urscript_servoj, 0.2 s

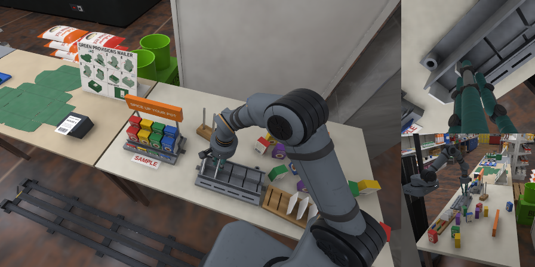R joints 12 -81 44 102 -10 40 46, 358 328 86, 1 1 -100, 22 -98 -1, 24. Torso joints 792. Base. Camera 2 207 817, 50 31 -81, 52 -85 0
servoj([0.2169, -1.4094, 0.7637, 1.7720, -0.1816, 0.6896, 0.7969])
rq_move(207)
set_torso([0.792])
set_base([0.000, 0.000, 0.0000])

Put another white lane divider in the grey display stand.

servoj([0.2081, -1.4002, 0.7176, 1.7759, -0.1951, 0.7389, 0.7828])
